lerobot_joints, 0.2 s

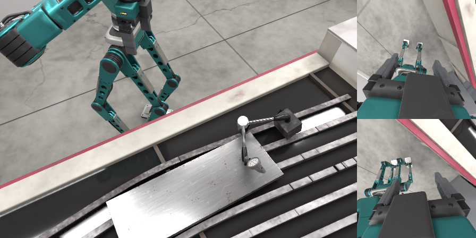R joints 66 92 -34 138 -64 110 -129, 243 -330 224, 0 0 -100, 0 -100 0, 94. L joints 110 10 -79 97 -68 102 -89, 346 -29 272, 0 0 -100, 0 -100 0, 94. Torso joints 189. Camera 559 -883 711, -21 54 -82, 95 31 -4
{"right_j1.pos": 65.8, "right_j2.pos": 92.3, "right_j3.pos": -33.5, "right_j4.pos": 137.8, "right_j5.pos": -64.3, "right_j6.pos": 110.3, "right_j7.pos": -129.4, "right_grip.pos": 100, "left_j1.pos": 109.9, "left_j2.pos": 9.8, "left_j3.pos": -78.5, "left_j4.pos": 96.8, "left_j5.pos": -68.3, "left_j6.pos": 101.7, "left_j7.pos": -88.7, "left_grip.pos": 100, "t1.pos": 188.9}

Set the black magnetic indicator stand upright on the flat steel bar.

{"right_j1.pos": 68.4, "right_j2.pos": 92.3, "right_j3.pos": -36.3, "right_j4.pos": 137.9, "right_j5.pos": -64.4, "right_j6.pos": 110.3, "right_j7.pos": -129.3, "right_grip.pos": 72, "left_j1.pos": 109.8, "left_j2.pos": 9.8, "left_j3.pos": -78.6, "left_j4.pos": 96.9, "left_j5.pos": -68.4, "left_j6.pos": 101.6, "left_j7.pos": -88.7, "left_grip.pos": 100, "t1.pos": 189.8}
